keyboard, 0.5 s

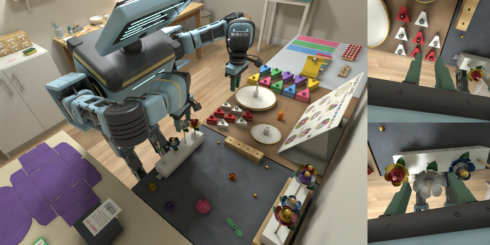R -47 638 672, 0 100 -1, -52 -1 -85, 68. L 188 570 820, 0 100 1, -65 1 -76, 24. Base. Camera 819, -5 68 73, 100 7 0

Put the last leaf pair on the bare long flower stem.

R> d1 r27 s2 e1
